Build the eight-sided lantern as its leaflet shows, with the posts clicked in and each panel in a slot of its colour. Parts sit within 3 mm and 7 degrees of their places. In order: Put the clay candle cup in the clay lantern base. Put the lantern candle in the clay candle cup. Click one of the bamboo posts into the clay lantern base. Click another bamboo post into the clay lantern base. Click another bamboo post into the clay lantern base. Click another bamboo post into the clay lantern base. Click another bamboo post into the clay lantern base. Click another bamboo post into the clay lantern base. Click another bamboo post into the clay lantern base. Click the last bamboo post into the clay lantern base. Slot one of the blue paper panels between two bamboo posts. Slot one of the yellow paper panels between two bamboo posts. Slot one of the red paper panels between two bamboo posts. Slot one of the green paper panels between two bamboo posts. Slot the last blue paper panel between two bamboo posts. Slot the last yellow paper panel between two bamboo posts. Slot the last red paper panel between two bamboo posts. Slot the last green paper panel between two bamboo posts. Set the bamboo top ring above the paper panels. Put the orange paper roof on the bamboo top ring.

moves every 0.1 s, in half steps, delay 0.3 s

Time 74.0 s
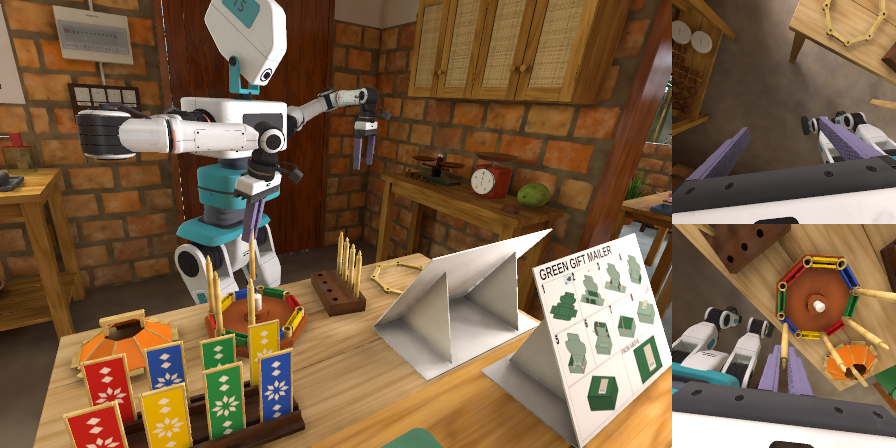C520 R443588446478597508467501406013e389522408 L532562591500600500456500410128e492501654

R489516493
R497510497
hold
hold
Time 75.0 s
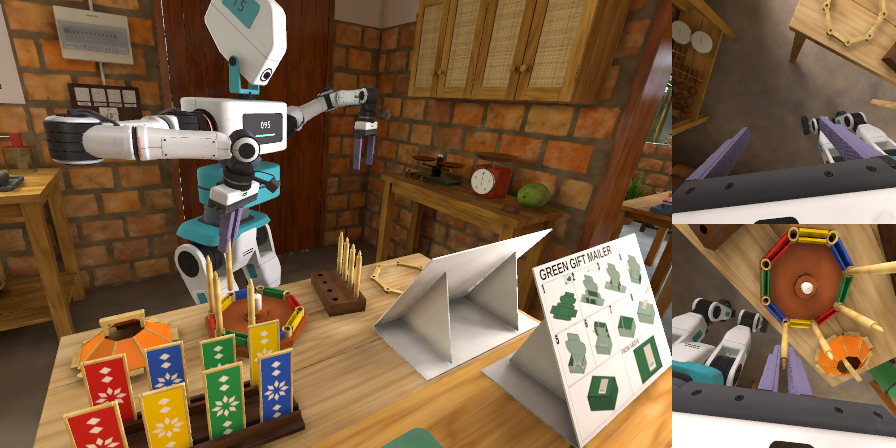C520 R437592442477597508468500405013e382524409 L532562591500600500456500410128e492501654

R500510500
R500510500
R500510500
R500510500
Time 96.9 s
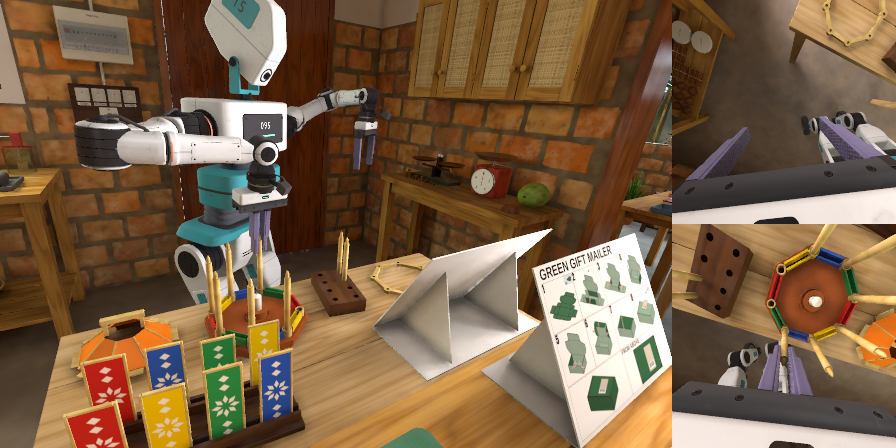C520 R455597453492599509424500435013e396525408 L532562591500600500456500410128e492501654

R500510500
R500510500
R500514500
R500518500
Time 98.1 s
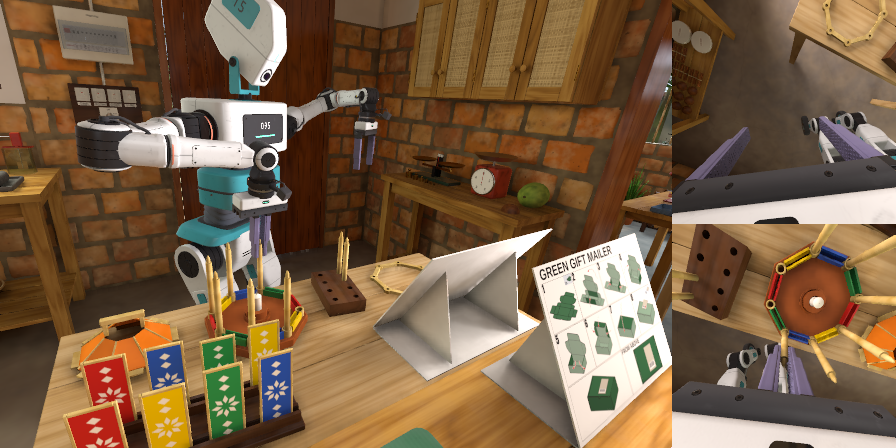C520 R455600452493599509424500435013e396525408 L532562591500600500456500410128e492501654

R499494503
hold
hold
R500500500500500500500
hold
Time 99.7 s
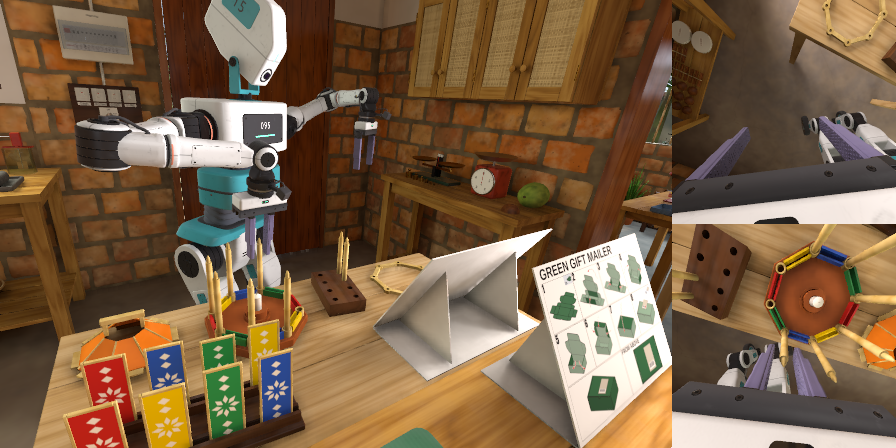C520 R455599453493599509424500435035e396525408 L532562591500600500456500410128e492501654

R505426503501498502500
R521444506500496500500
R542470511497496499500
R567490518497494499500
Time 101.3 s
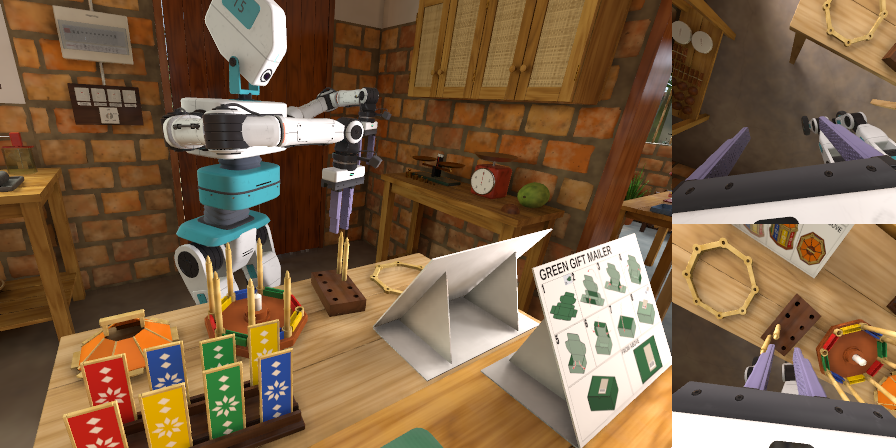C520 R512585469499600500439499421035e449518428 L532562591500600500456500410128e492501654

hold
hold
hold
hold
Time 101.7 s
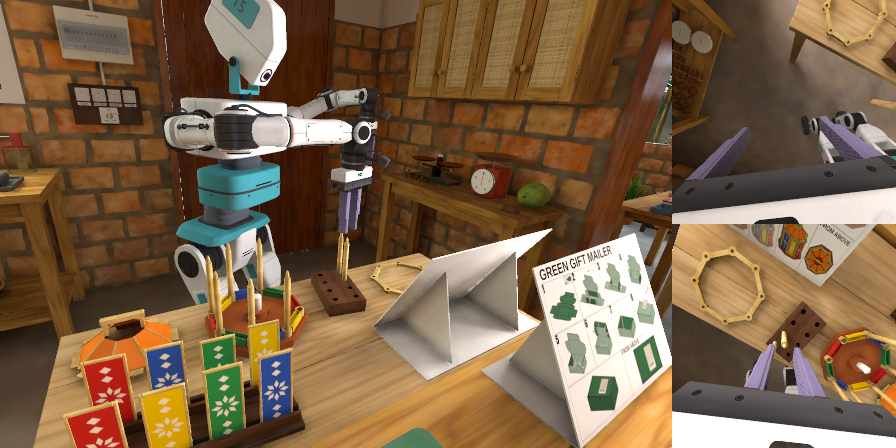C520 R514585469500600500440500420035e451518430 L532562591500600500456500410128e492501654

R501522497
R501548497
R501566497
R502570499
R501556502
R498536501
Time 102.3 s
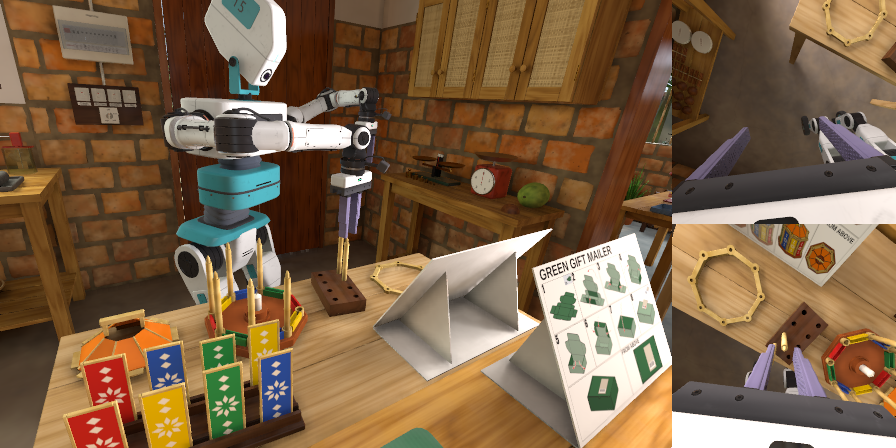C520 R515594469500600499439499420035e451522430 L532562591500600500456500410128e492501654

R500516500
hold
R500500500
R500500500502500499466
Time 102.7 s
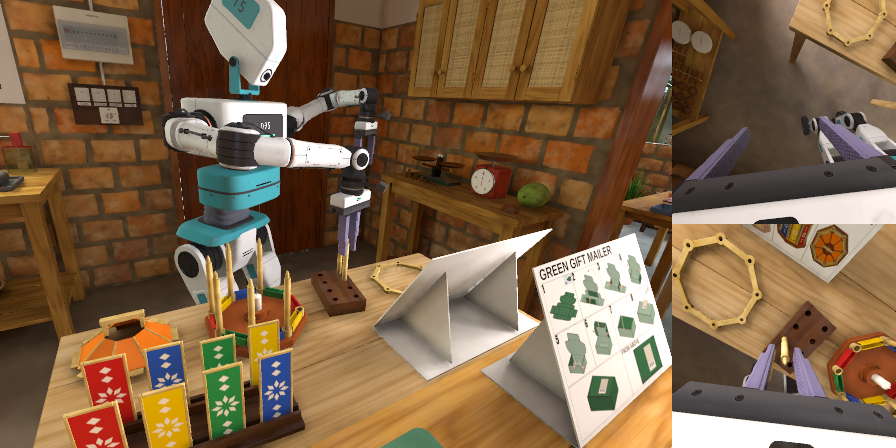C520 R515603469500600499440499420035e451527430 L532562591500600500456500410128e492501654

hold
R500500500500500500500
hold
hold
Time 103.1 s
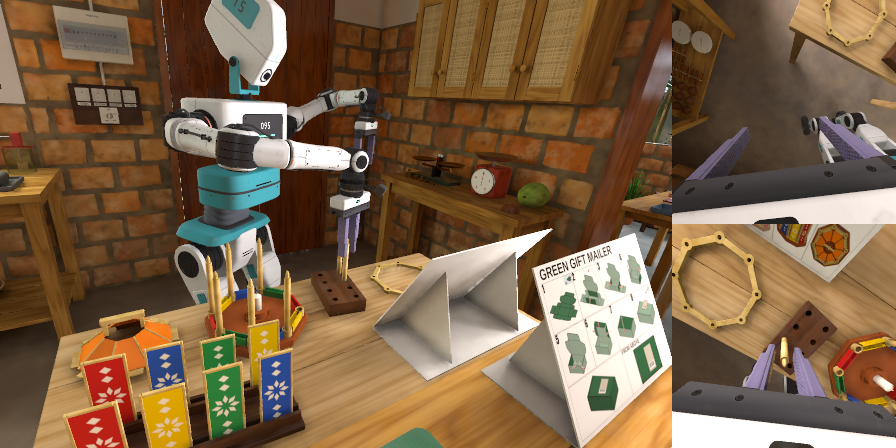C520 R515603469500600500440500420014e451527429 L532562591500600500456500410128e492501654

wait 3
R500478500
R500454500
R500444500
R497444497
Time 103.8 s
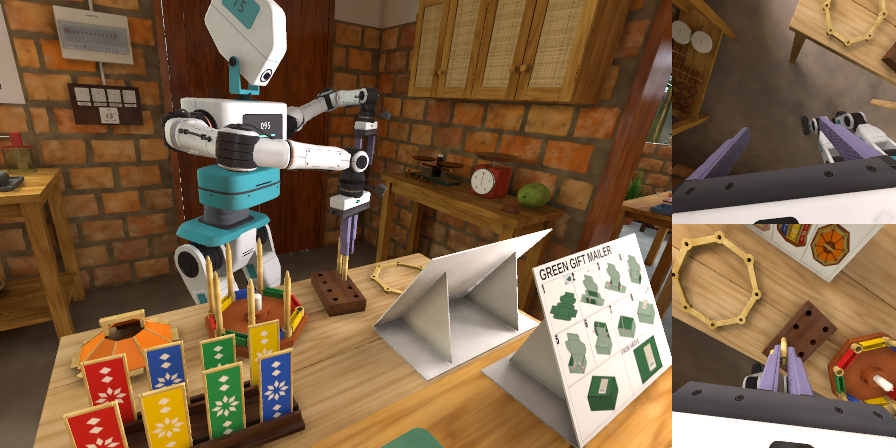C520 R515602469500600500440500420013e451526429 L532562591500600500456500410128e492501654

R485456482e483472487
R472470461500498500500
R454482438500496500500
R442488422501496502500
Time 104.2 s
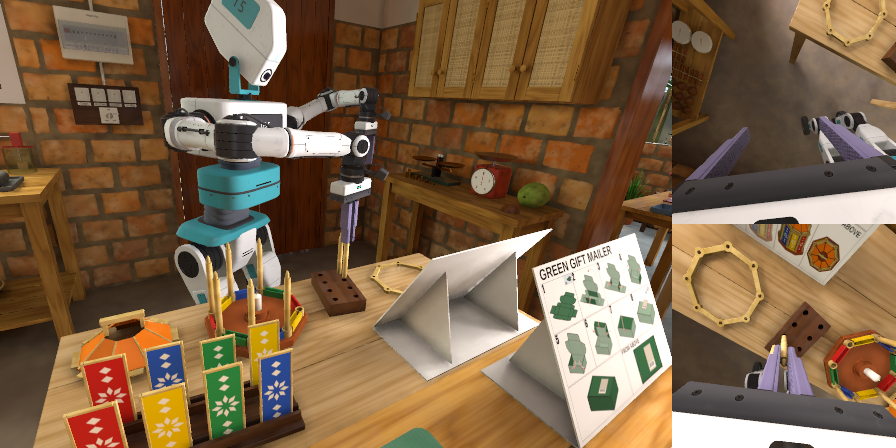C520 R513589467500600500440500420013e449520428 L532562591500600500456500410128e492501654

R436494416
R435498414501498502500
R435502414498496501500
R438506417498496501500
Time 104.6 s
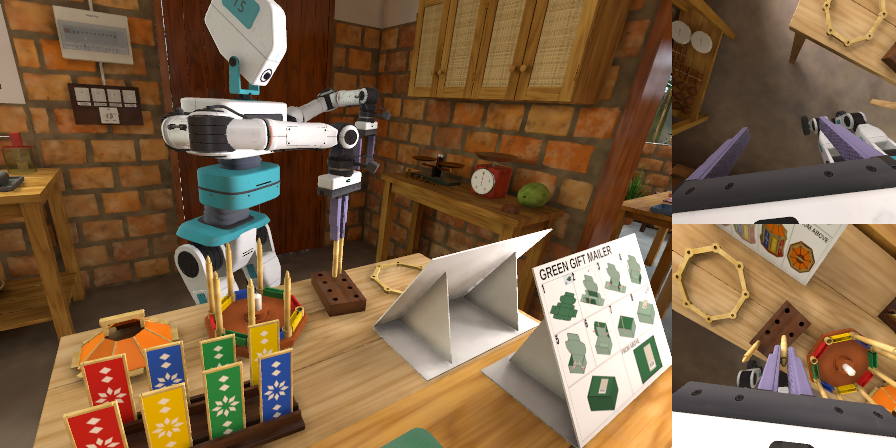C520 R504586454501600500442500419013e434519417 L532562591500600500456500410128e492501654

R450510432
R463514451501498502500
R478520472
R489520487
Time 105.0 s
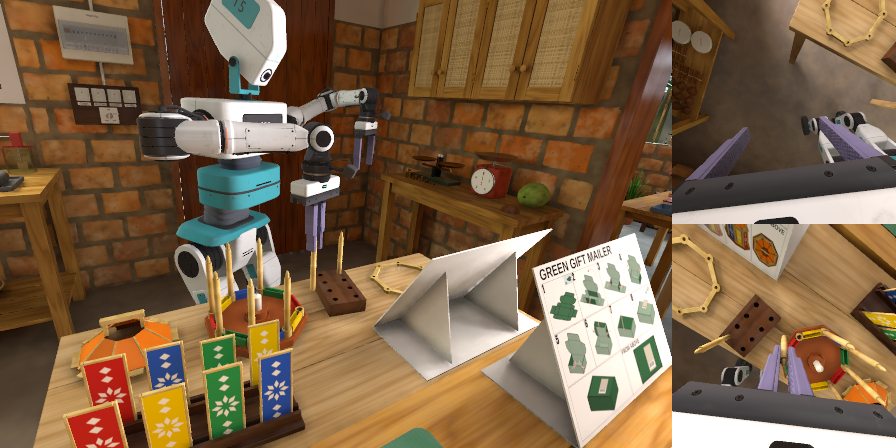C520 R490587435501600500443500417013e416521410 L532562591500600500456500410128e492501654

R496512495
hold
hold
hold
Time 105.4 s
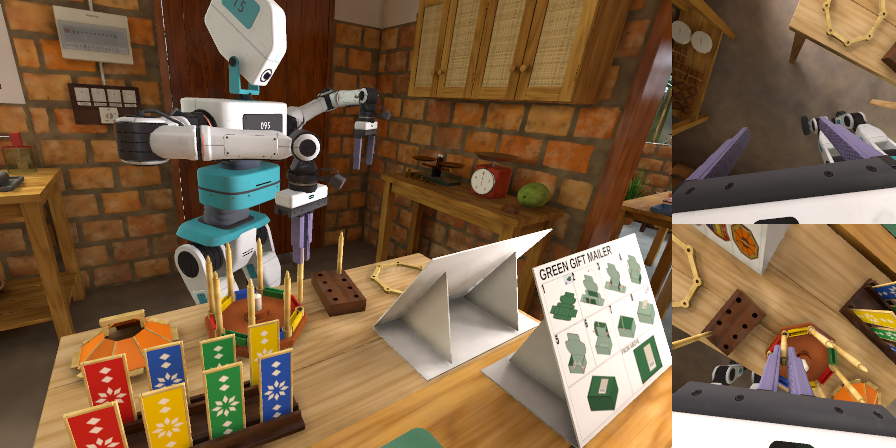C520 R485591429500600500444500417013e413523409 L532562591500600500456500410128e492501654

hold
R502502499
R504506499
R502510499
R502512499
R500512500
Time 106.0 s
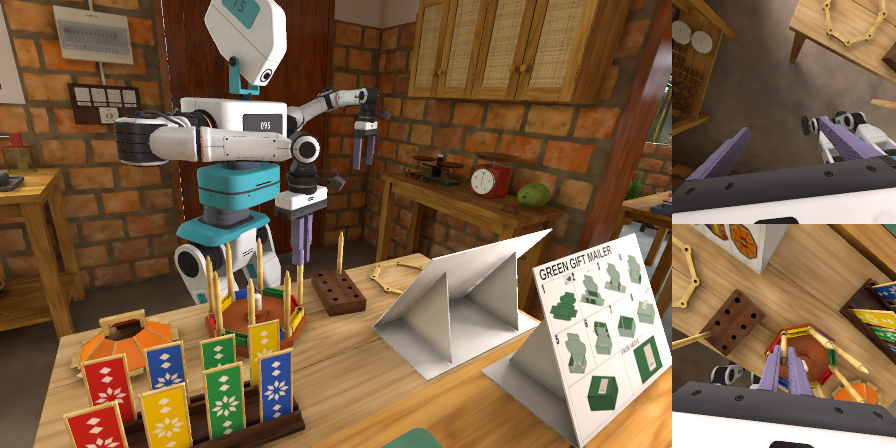C520 R486592429500600500444500417013e413523409 L532562591500600500456500410128e492501654

R500510500e500498500
R499510498e500498500
R500510500
R500510500
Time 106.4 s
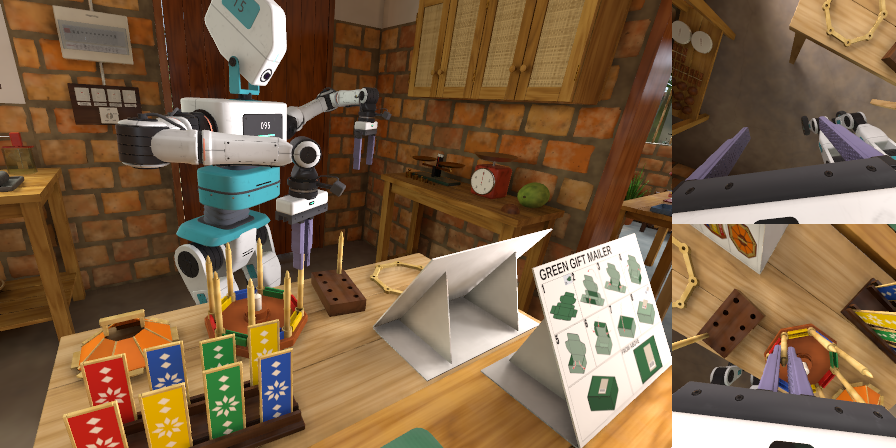C520 R486595429500600500444500417013e413523409 L532562591500600500456500410128e492501654

R500510500
R500512500
R500510500
R500510500
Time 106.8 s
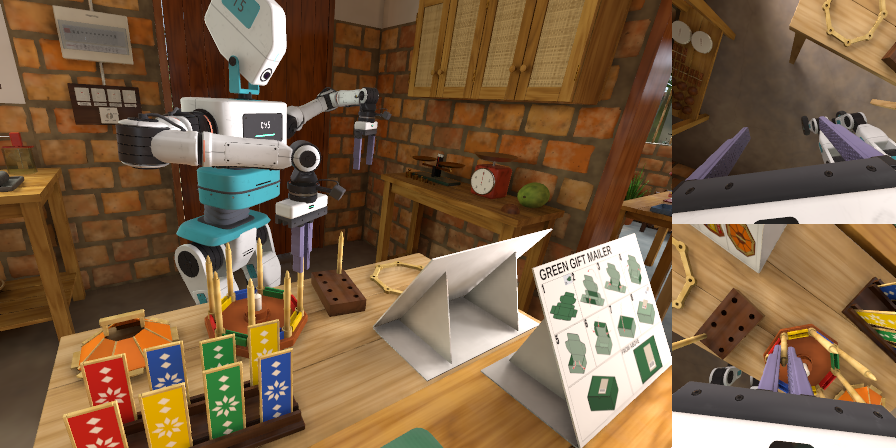C520 R486597429500600500444500417013e413524409 L532562591500600500456500410128e492501654

R500510500
R500510500
R500510500
R500514500
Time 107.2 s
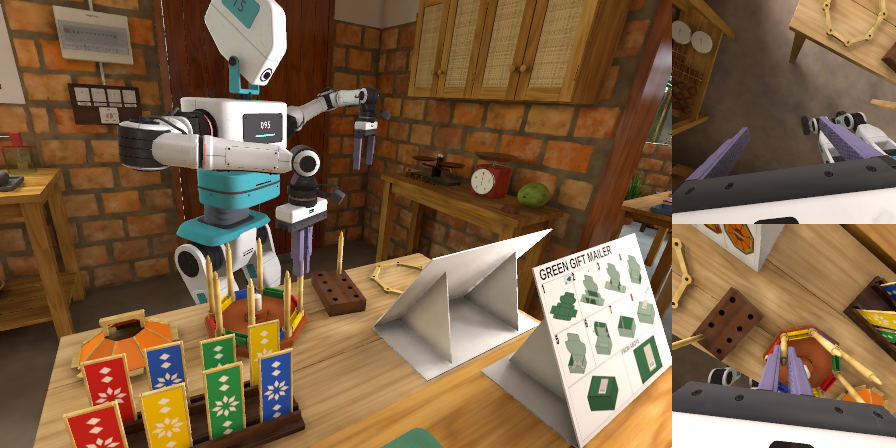C520 R486599429500600500444500417013e413525409 L532562591500600500456500410128e492501654

R500518500
R500524500
R500526500
R502502499
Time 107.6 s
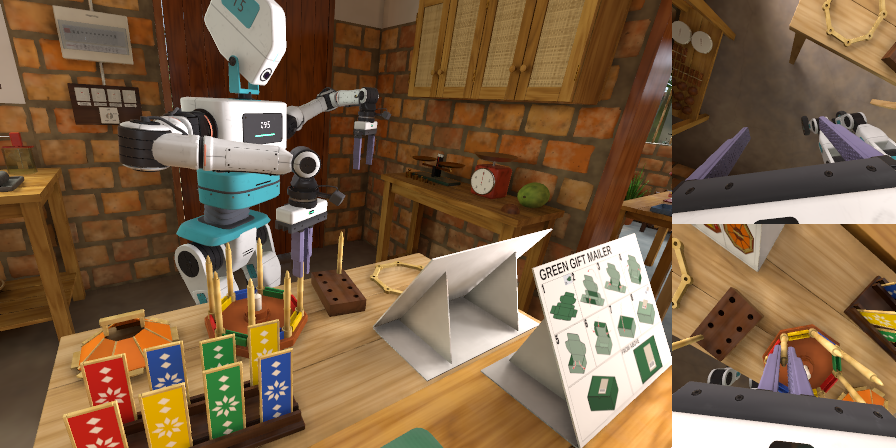C520 R486599429500600500444500417013e414525409 L532562591500600500456500410128e492501654

hold
hold
hold
hold
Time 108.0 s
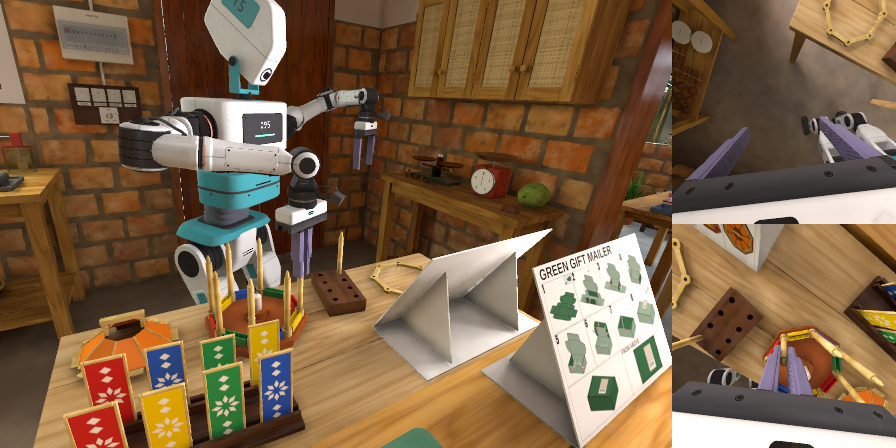C520 R486599429500600500444500417013e413525409 L532562591500600500456500410128e492501654

hold
R501498502
R501496502
hold
hold
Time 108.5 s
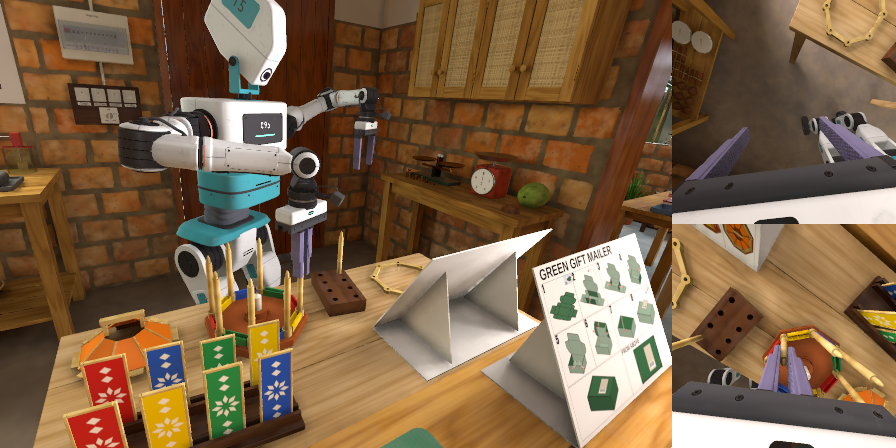C520 R486599429500600500444500417013e413525409 L532562591500600500456500410128e492501654

R501496502500500500521
hold
hold
hold
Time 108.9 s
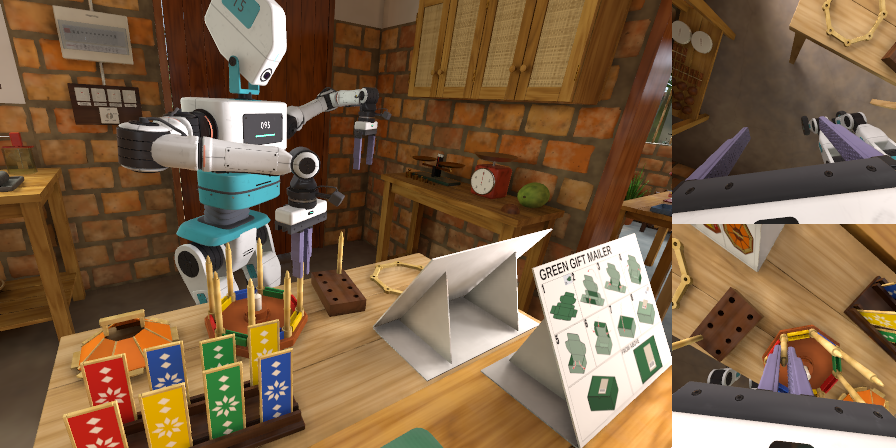C520 R486599429500600499444500417013e413525409 L532562591500600500456500410128e492501654

hold
hold
hold
R500500500
hold
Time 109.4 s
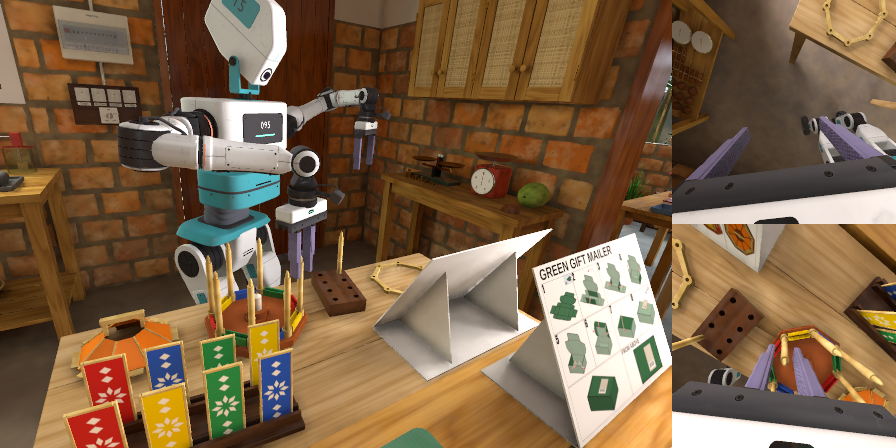C520 R486599429500600500444500417034e413525409 L532562591500600500456500410128e492501654

hold
R500480500
R500456500
R500436500
R501428502500498500500
R507444515501496502500
R517466530501492502500
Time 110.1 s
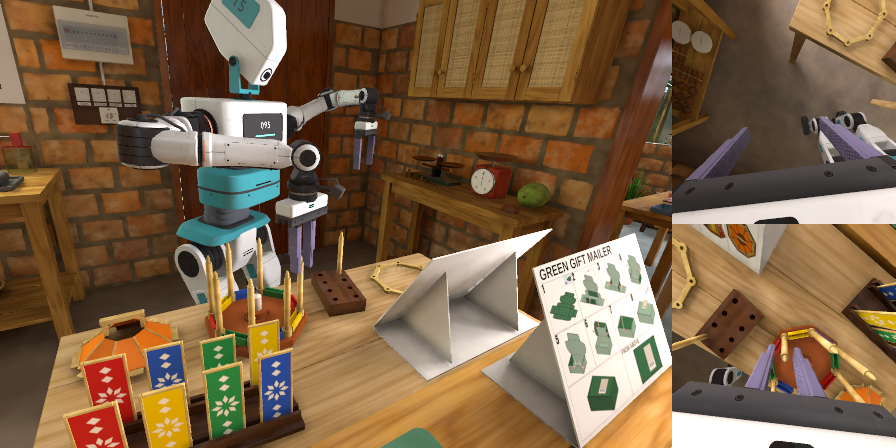C520 R486592429500600500444500417034e413522409 L532562591500600500456500410128e492501654

R529486554500486500500
R538502574500480500500
R541508585500478500500e567492524
R545508588500476500500
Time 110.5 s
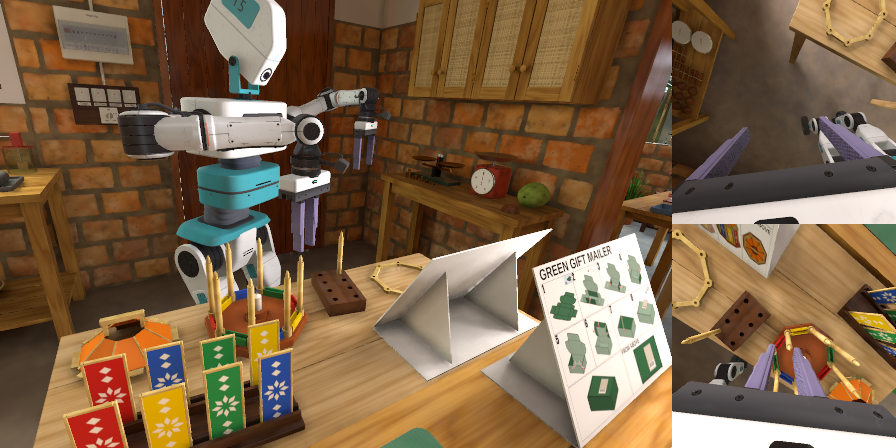C520 R490581436500600500450500413034e419519411 L532562591500600500456500410128e492501654

R548508592500476500500
R548510592502476499500
R545508590502476499500
R541508585500478500500
